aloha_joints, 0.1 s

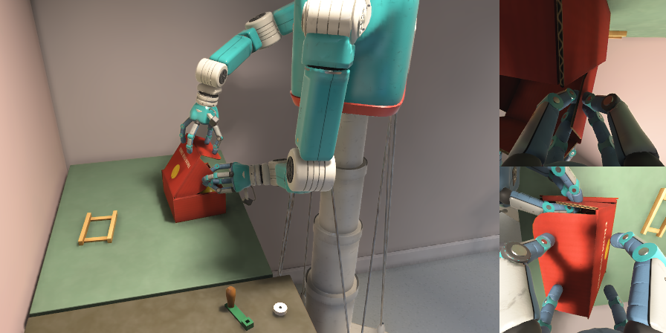R joints 67 5 -82 74 57 -70 90, 412 83 200, 17 14 -98, 98 -9 16, 89, tips 0 -51 123, 51 0 123, 0 51 123, -49 0 123. L joints 1 7 -63 73 -82 -78 69, 366 140 121, 94 31 -13, -30 62 -73, 3, tips 0 7 123, 9 0 124, 0 -10 124, -8 0 123. Torso joints 663. Base. Camera -114 1135 733, 29 -84 -46, -94 -33 0
[0.024, 0.127, -1.099, 1.270, -1.436, -1.356, 1.210, 0.02, 0.000, 0.007, 0.123, 0.009, 0.000, 0.124, 0.000, -0.010, 0.124, -0.008, 0.000, 0.123, 1.170, 0.084, -1.429, 1.289, 0.996, -1.217, 1.576, 0.70, 0.000, -0.051, 0.123, 0.051, 0.000, 0.123, 0.000, 0.051, 0.123, -0.049, 0.000, 0.123, 0.663, 0.000, 0.000, 0.000]

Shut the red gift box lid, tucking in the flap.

[0.023, 0.132, -1.102, 1.278, -1.435, -1.349, 1.205, 0.00, 0.001, -0.003, 0.117, -0.014, -0.003, 0.108, 0.002, 0.016, 0.105, 0.006, -0.003, 0.115, 1.161, 0.080, -1.433, 1.276, 0.991, -1.202, 1.568, 0.70, 0.000, -0.051, 0.123, 0.051, 0.000, 0.123, 0.000, 0.051, 0.123, -0.051, 0.000, 0.123, 0.663, 0.000, 0.000, 0.000]
